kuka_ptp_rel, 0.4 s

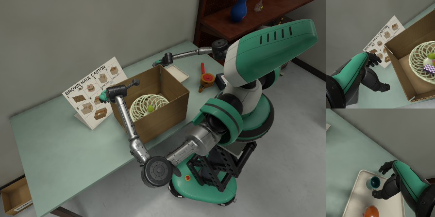R joints 78 26 -98 62 47 -55 75, 658 -181 82, 1 1 -100, 94 -34 0, 64, tips 15 7 125, 24 86 126, 6 86 125, -10 40 66, -21 39 60. L joints 105 86 -86 111 86 -69 17, 470 365 359, 1 0 -100, -99 17 -1, 75, tips 15 -1 125, 21 -92 125, 4 -91 126, -13 -93 121, -27 -94 107. Torso joints 331. Base. Camera -81 662 1104, 38 -46 -80, -77 -64 1

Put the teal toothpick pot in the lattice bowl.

R: PTP_REL {A1 -4.07, A2 -3.25, A3 0.04, A4 -6.42, A5 -2.06, A6 4.11, A7 0.31}
R: GRIP(60.8)
R: SET_thumb({thumb_x -0.1, thumb_y 2.2, thumb_z 0.0})
R: SET_index({index_x 0.0, index_y -1.3, index_z 0.3})
R: SET_middle({middle_x 0.0, middle_y -3.0, middle_z 1.0})
L: PTP_REL {A1 0.02, A2 0.07, A3 0.01, A4 0.08, A5 0.01, A6 -0.01, A7 0.01}
